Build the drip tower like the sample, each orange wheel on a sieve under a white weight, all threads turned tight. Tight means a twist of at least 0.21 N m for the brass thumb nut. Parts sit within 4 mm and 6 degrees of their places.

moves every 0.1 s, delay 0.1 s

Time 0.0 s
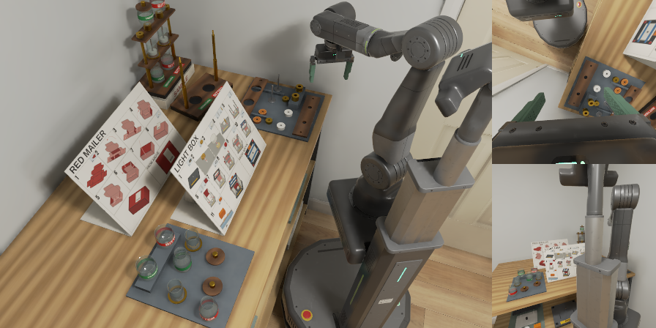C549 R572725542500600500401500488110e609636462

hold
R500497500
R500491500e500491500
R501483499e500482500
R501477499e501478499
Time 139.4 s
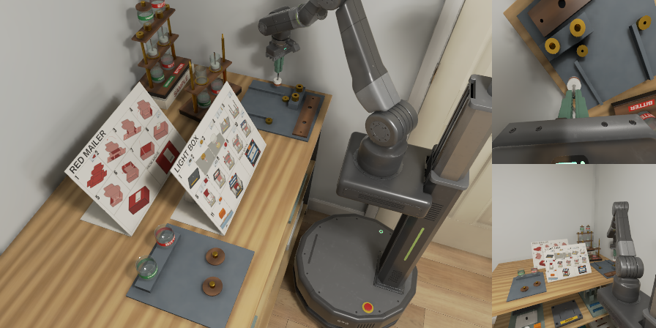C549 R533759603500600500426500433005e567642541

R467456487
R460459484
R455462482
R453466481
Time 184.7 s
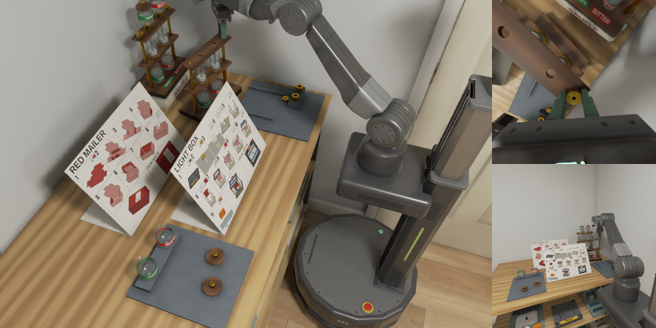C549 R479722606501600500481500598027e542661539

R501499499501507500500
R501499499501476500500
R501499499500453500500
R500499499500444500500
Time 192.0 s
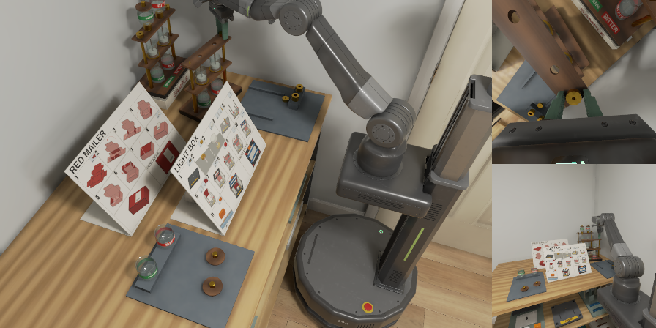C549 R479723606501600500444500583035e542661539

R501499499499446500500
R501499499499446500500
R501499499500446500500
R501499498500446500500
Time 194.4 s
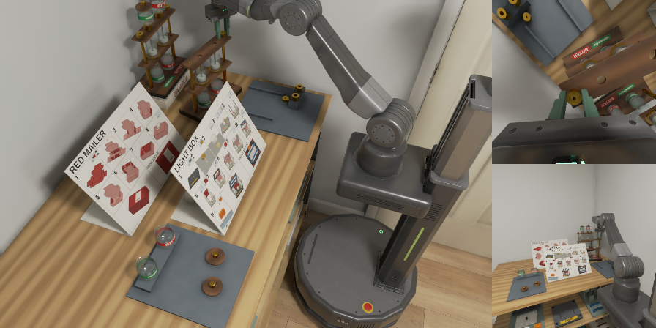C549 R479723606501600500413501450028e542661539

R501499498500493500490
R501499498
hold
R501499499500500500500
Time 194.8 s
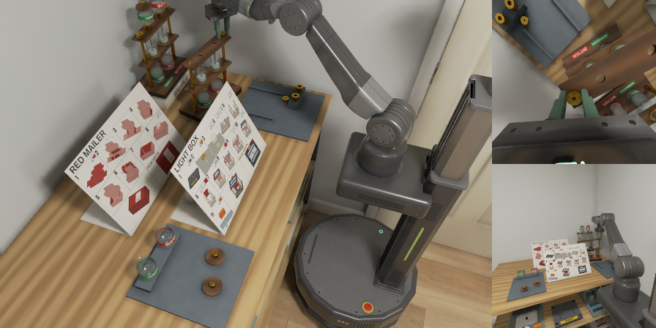C549 R479723606501600499414500449027e542661539

hold
R501499499500503500500
R501499499500509500500
R501499499501516500500
R501499499501519500500
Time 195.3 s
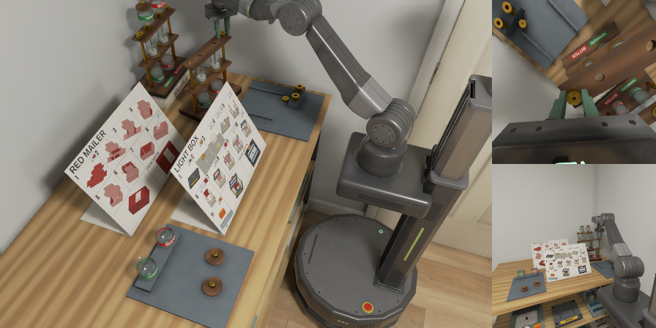C549 R479723606501600499410500456027e542662539

R501499498500520500500
R501499499500520500500
R501499499500517500500
R501499499500509500500
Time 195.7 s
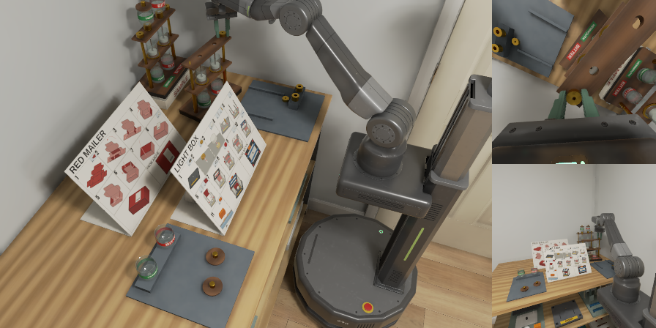C549 R479723606501600499401501484027e542661539

hold
hold
R501499499501507500500
R501499499501514500500
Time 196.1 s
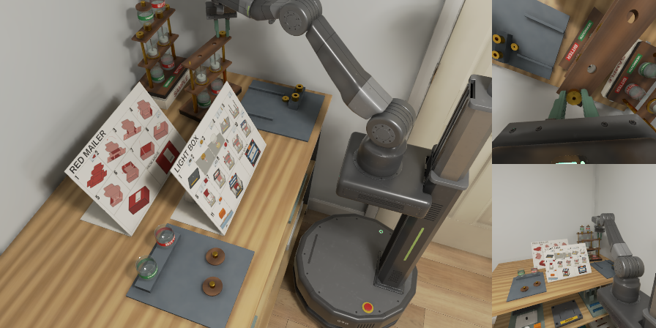C549 R479723606501600499401501490027e542662539

R501499498500516500500
R501499498500514500500
R501499499500508500500
R501499499500504500500
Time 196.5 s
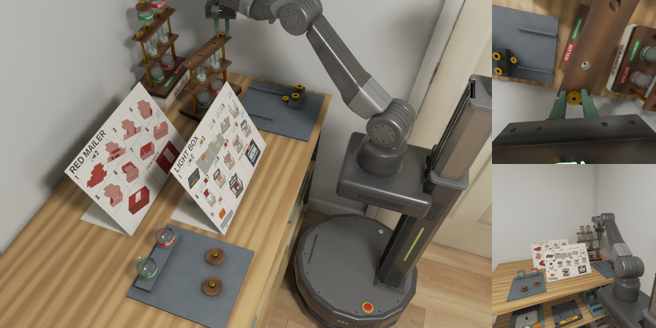C549 R479723606501600500401501510026e542661539

hold
hold
R501499499500502500510
hold
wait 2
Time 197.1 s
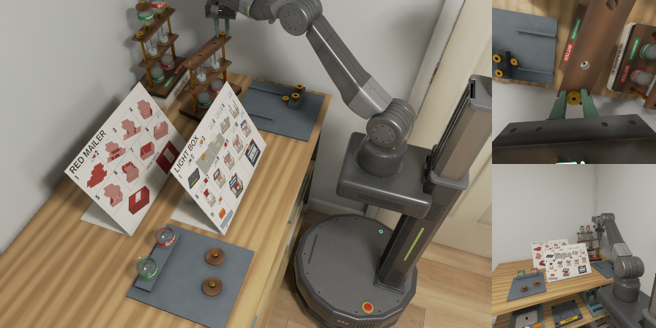C549 R479723606500600499401500512026e542661539

hold
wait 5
R501499498
hold
hold
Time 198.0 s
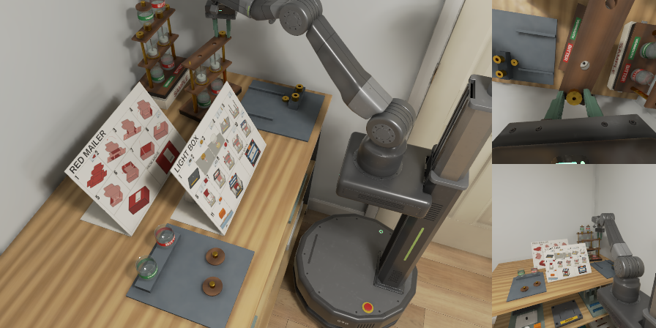C549 R479723606501600499401501513036e542661539

hold
R501492498
R501483498
R504473497
R509469496500498500500
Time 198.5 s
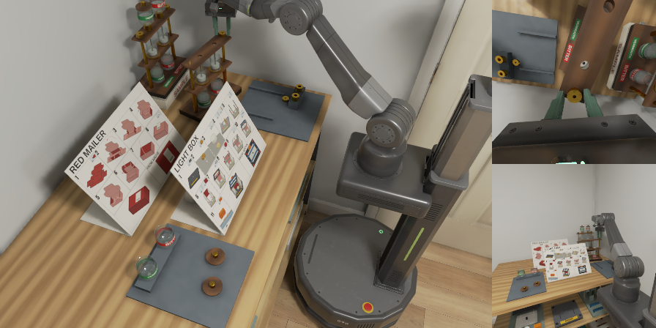C549 R479719606501600499401501513036e543661539

R524481491500489500500
R539500485500480500509
R547516482501477500500
R546529483501478500500
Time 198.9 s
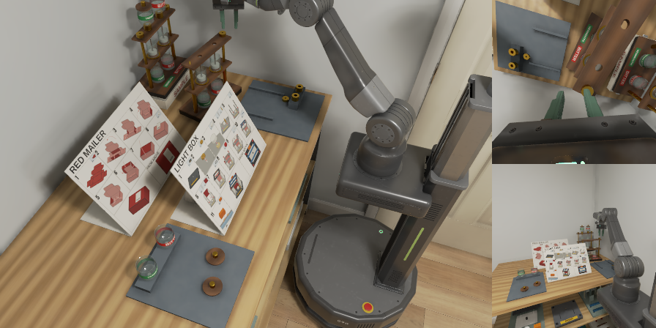C549 R489712603501600499400501497036e551649534

R544536484500479500500
R544537484500479500500
R544536483500479499500
R544535483500479499500
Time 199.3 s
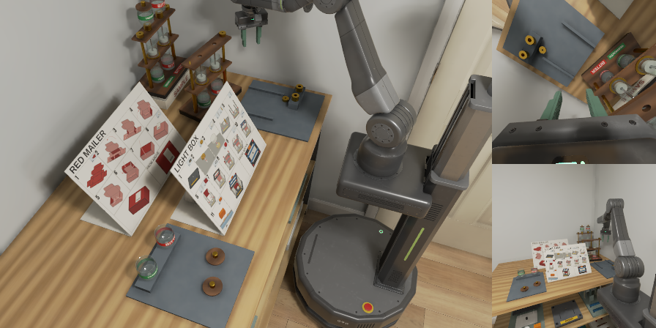C549 R508727596500600500407500464045e564637528

R544536483500479500500
R543537484500479500500
R539540485500479500500
R534543487500480500500
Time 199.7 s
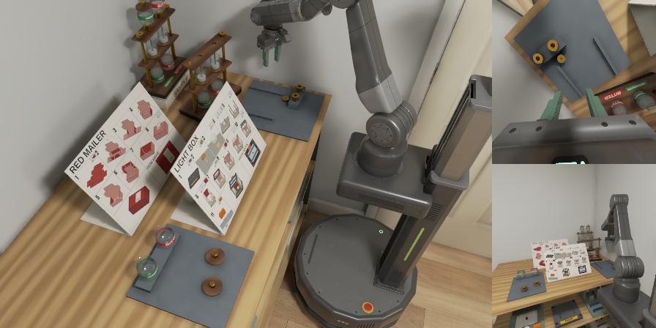C549 R528744589500600500423500436045e571632526

R527545490500486500500
R519544493500493499500
R512541495
R507537496
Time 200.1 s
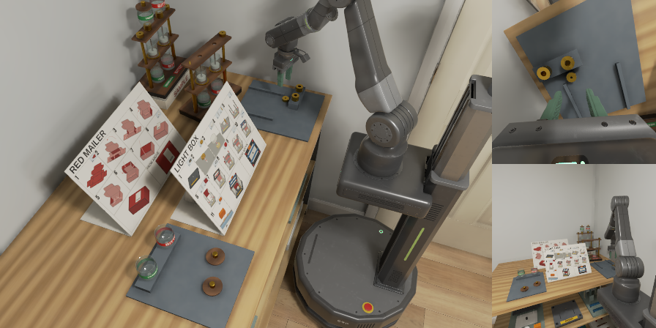C549 R540764584500600500439500421045e569636531

R504528497
R502518499
R501508499
R501502499
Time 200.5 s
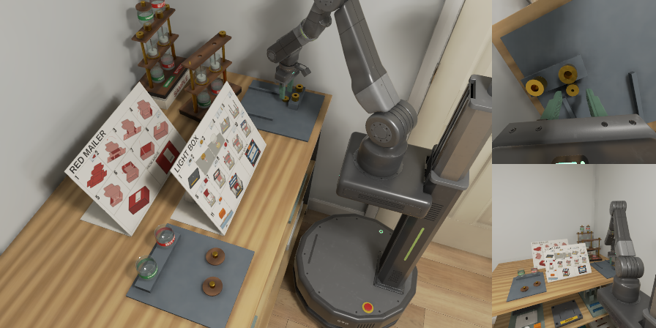C549 R541777584501600500439500421045e564642537

hold
hold
R500505500500499501500
R501512501
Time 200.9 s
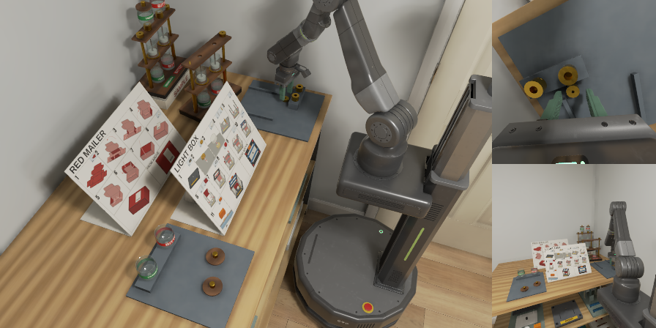C549 R541778584500600500439500421045e564642537

R501514501
R500513500
R501508499
hold
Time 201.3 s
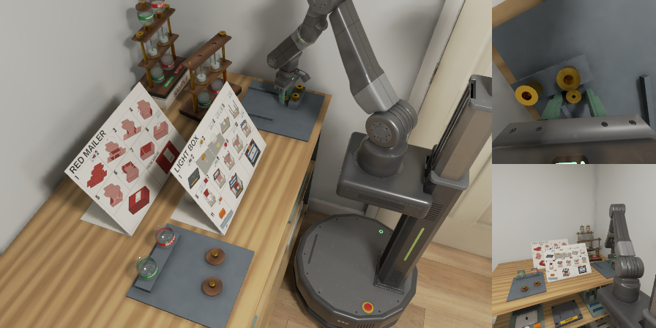C549 R541784584500600500440500420045e561646541

hold
R500499499500500500460
R500499499500500500460
R500499499500500500460
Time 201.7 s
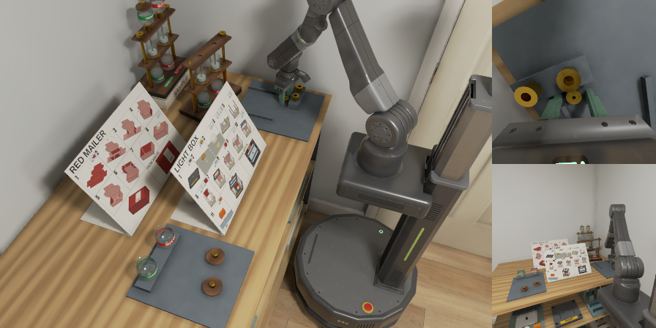C549 R541784584500600500440500420043e561646541

R501499498500500500468
hold
R501499499
hold
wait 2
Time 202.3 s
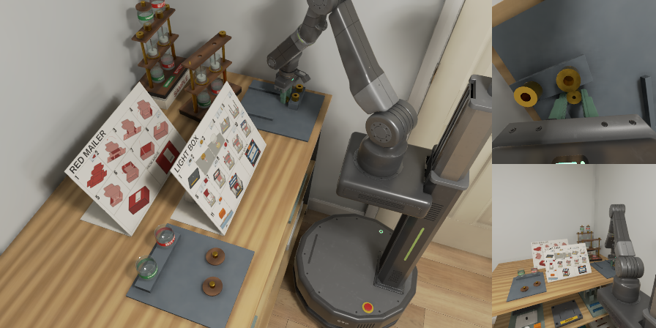C549 R541784584500600500440500420026e561646541

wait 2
R501492499
R499483498
R493472496
R485465495500499500500
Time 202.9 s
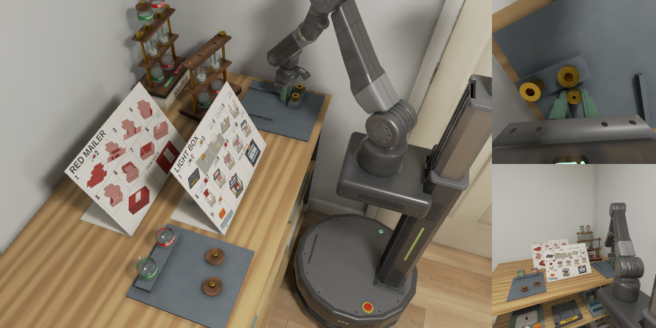C549 R541780584500600500440500420026e562644539

R475462492500495500500
R467462490500488500500
R467466490500473500500
R470470490500459500500
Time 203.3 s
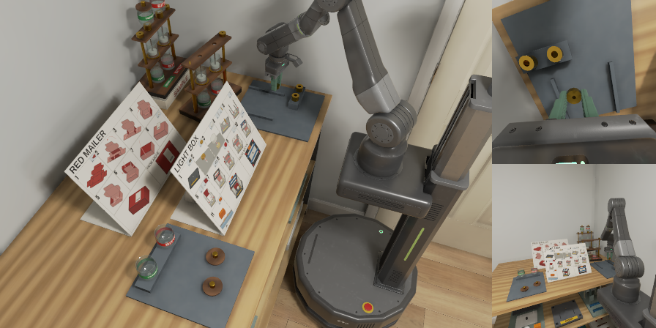C549 R529763581500600500452500412026e565637530

R469471490500453500500
R467471490500452500500
R463469489500452500500
R460467488500452500500
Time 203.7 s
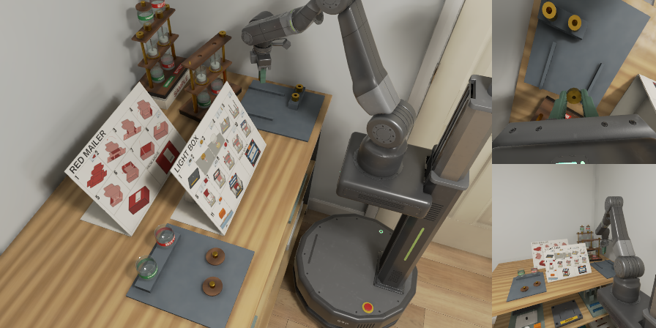C549 R514751577501600500522500402026e563635523

R457465487500452501500
R455465487500452501500
R455466487500452500500
R456467487500452500500
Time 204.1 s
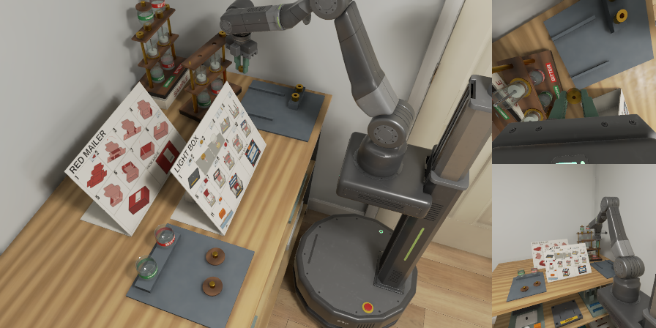C549 R495735571500600500582500443026e559636518

R458469488500452500500
R461472489500451500500
R465475489500451500500
R468478490500452501500
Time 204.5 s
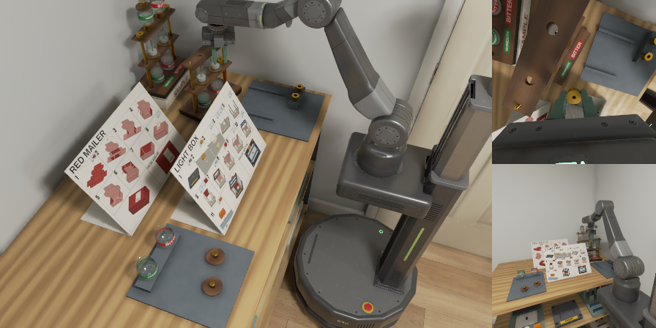C549 R476722566501600501599499514026e551640515

R471481491500455501500
R472484492500460500500
R470486491500475500500
R468489491
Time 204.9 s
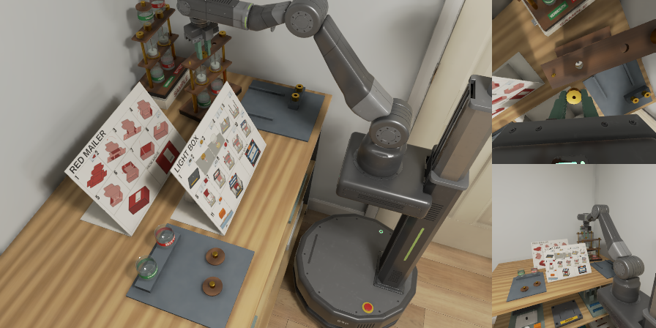C549 R462714563500600501571499570026e543647514

R477498493
R488506496
R497504498
R500501499
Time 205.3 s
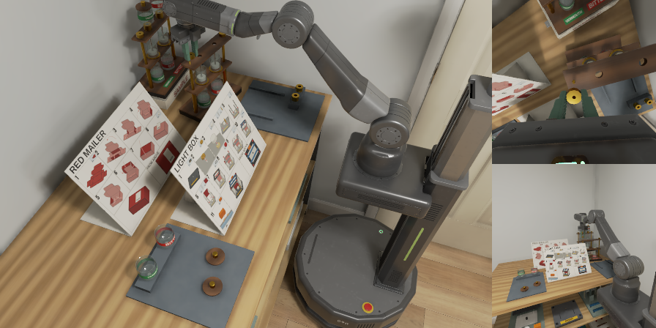C549 R453715560500600501569499572026e535655514

R501499500
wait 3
R502499500
R502499501
hold
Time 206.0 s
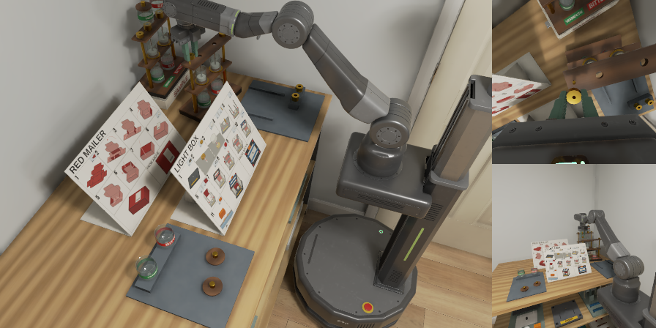C549 R453715560500600501570500572026e534655514

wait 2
R501500500
R500501501
R498503502
R498503502
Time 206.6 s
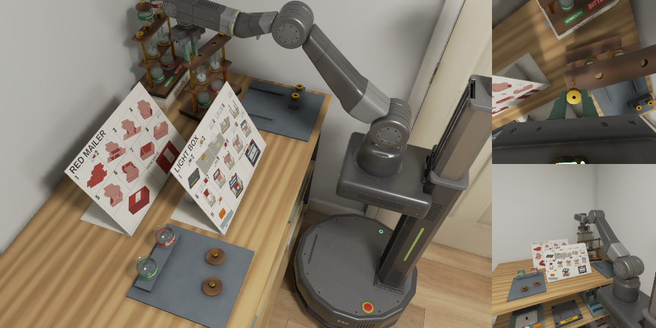C549 R453715561500600501570500572026e534656515

R499504502499499500500
R499504502
R498503502
R498502502
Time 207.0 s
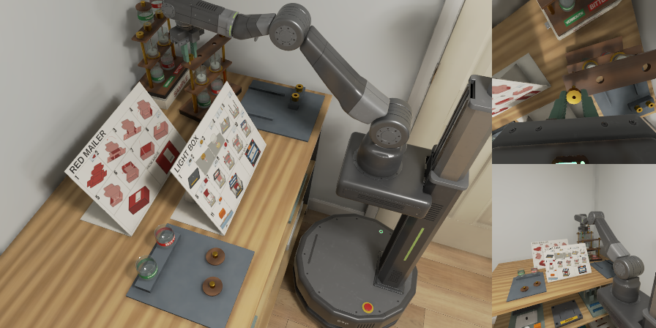C549 R452717562500600500569500572026e533658516

R500502501
R501502500
R501503499
R501505499
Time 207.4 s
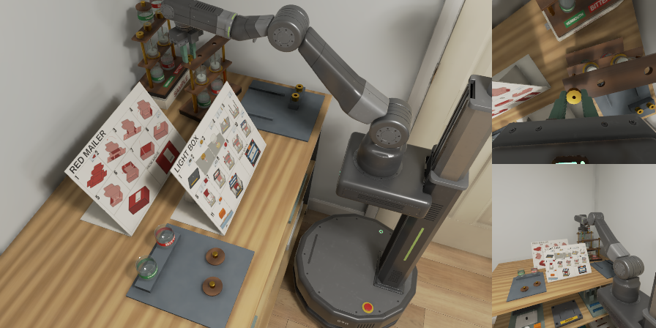C549 R451718563500600500569500572026e532659516

R501505499
R502504499
hold
hold
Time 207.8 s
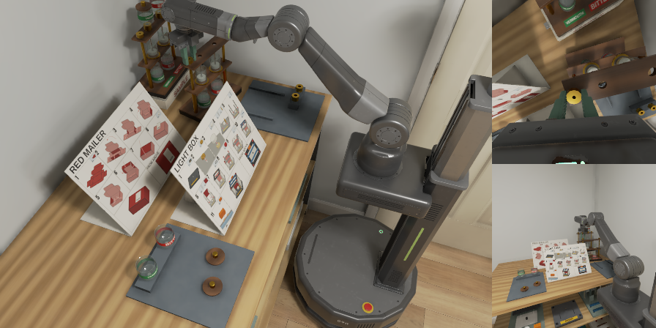C549 R451721563500600500569500572026e532659516

R501500500500525500500
R501500500500550500500
R501500500500557500500
R501500500500558500500
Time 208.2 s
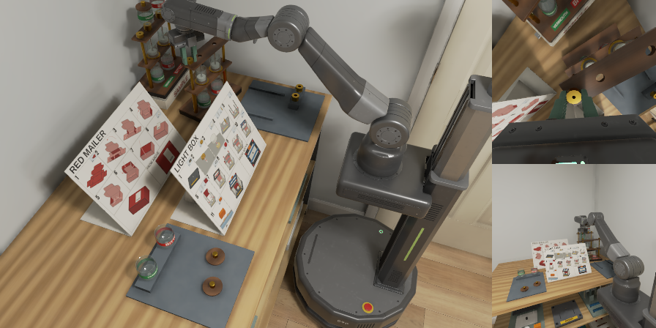C549 R451721563500600500591500542025e532660516

R501500500500558500500
R502500500500558500500
R502500500500558500500
R502500500500558500500
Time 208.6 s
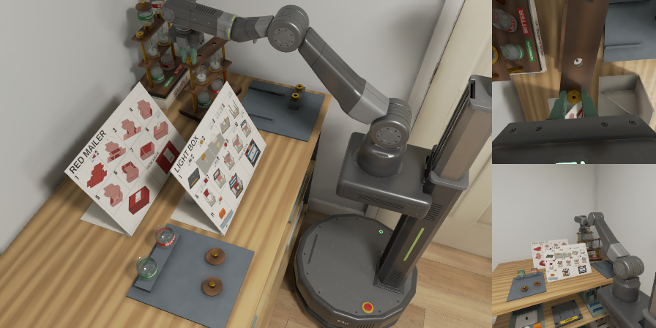C549 R451721563500600500590500456025e532659516

R502500499500558500500
R502500499500558500500
R502500499500558500500
R502500499500558500500
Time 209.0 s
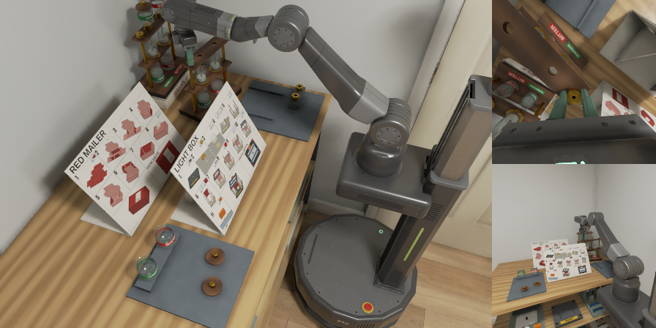C549 R451721563500600500523500403025e532659516

R502500499500558500500
R502500499500558500500
R502500499499558500500
R502500499499558500500
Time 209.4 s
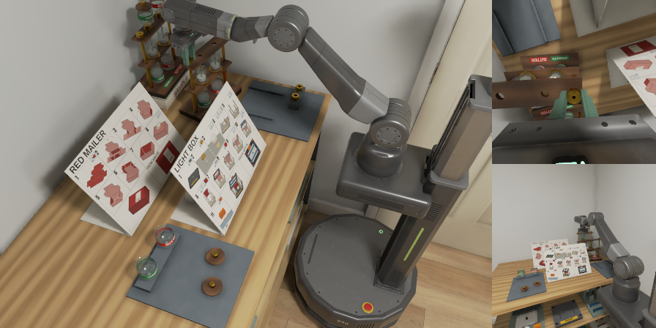C549 R451721563500600500439500421025e532659516

R502500499500558500500
R502500498500558500500
R502500498499559500500
R502500498500559500500
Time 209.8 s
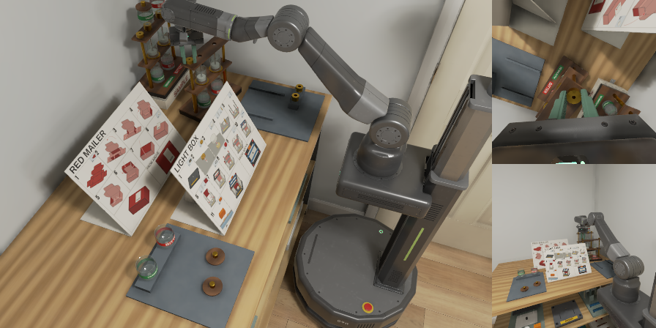C549 R451721563500600500400500498025e532659516

R501500498500558500500
R501500498499558500500
R501500498500558500500
R501500499500553500510
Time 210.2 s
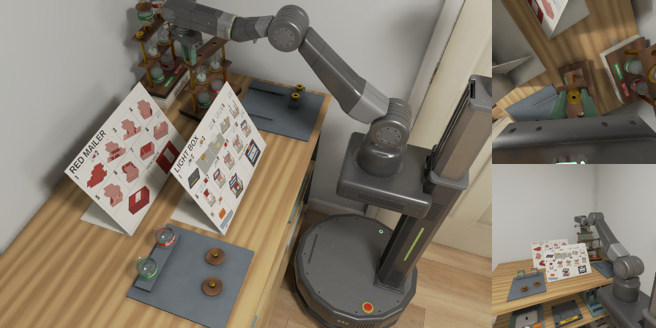C549 R451721563500600500436500577025e532660516

R501500499500533500500
R501500499500507500500
R501500499500476500500
R501500499500453500500
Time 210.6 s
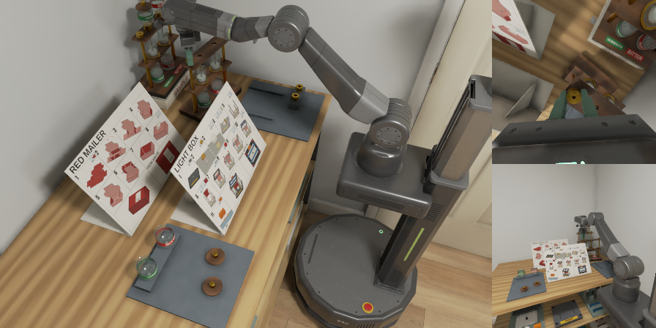C549 R451721563500600500480500598025e532660516

R501499499500444500500
R501499499500442500500
R501499500500442500500
R501499500500442500500
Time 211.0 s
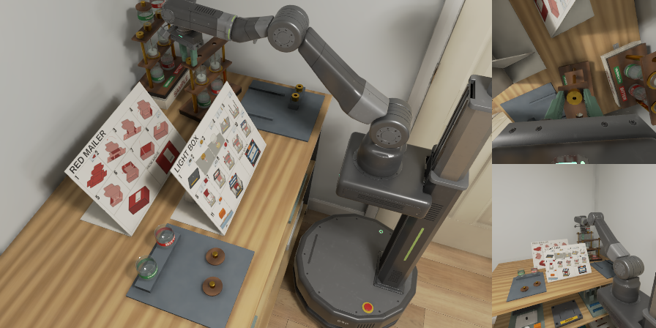C549 R451721563500600500416500554035e532660516

R502499500500442500500
R502499499500442500500
R501499499500442500500
R501499499500442500500
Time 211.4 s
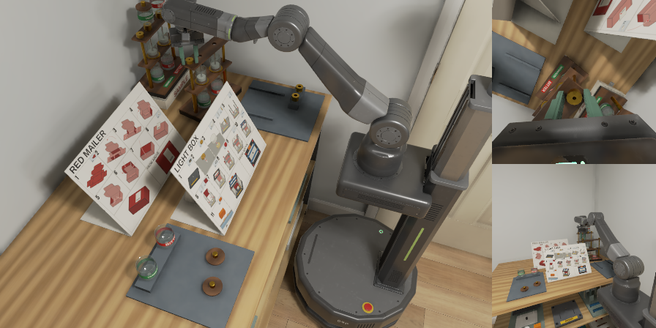C549 R451721563500600500405500469035e532659516

R501499500500442500500
R501499500500443500500
R501500500500443500500
R501500499500442500500
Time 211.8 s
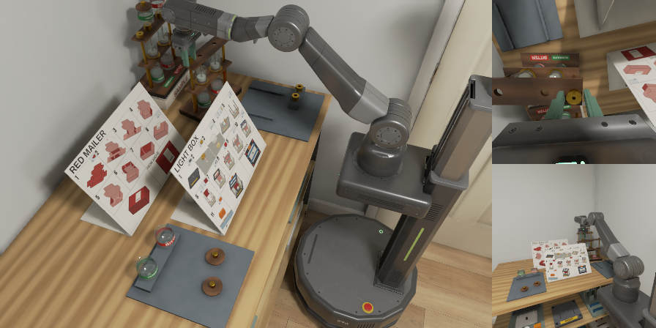C549 R451721563500600500464500407035e532659516

R501499499500442500500
R501499499500442500500
R501499500500442500500
R502499500500442500500
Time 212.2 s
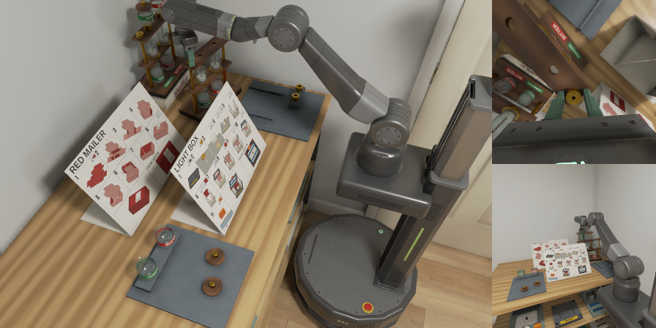C549 R451721563500600500550500413035e532660516

R502499500500442500500
R501499499500442501500
R501500499500442501500
R501499499501443500500
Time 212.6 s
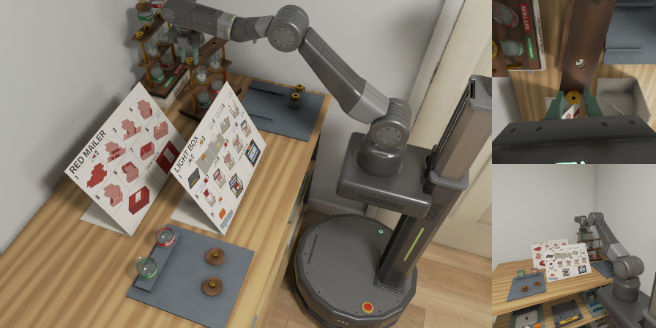C549 R451721563500600499599500484035e532660516

R501499500501443500500
R501499500500446500485
R501499500500466500500
R501499499500488500500
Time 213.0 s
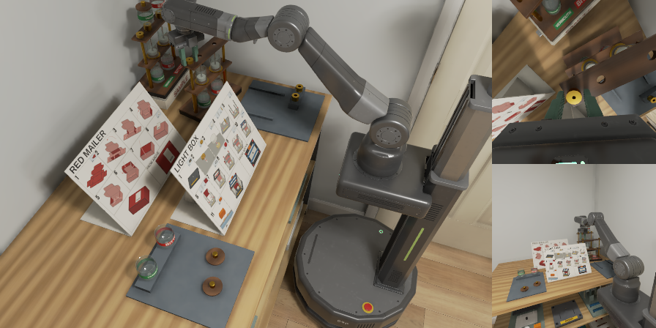C549 R451721563500600500577500564035e532660516

hold
hold
hold
hold
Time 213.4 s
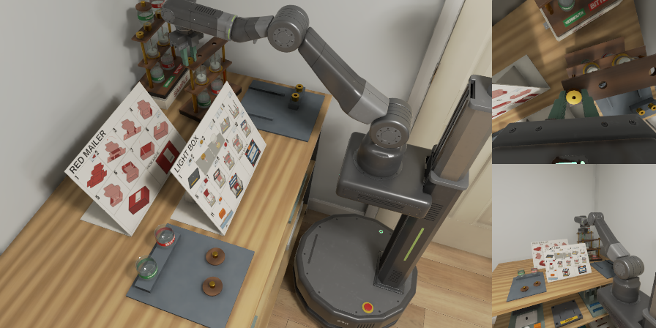C549 R451721563500600500569500572027e532660516

hold
R501499499500524501490
R501500499500549501500
R501500500500557500500
R501500500500558500500
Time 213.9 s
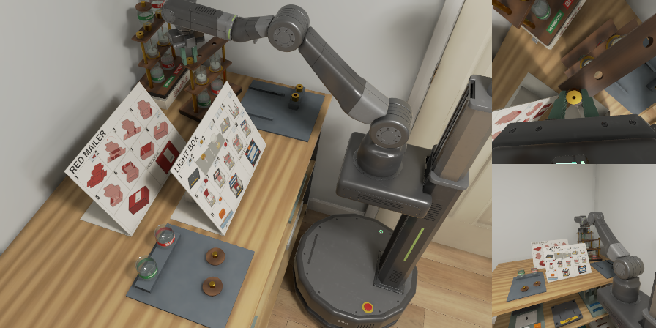C549 R451721563500600500595500532027e532659516

R501500500500558500500
R502500500500558500500
R502500499500558500500
R502500499500558500500
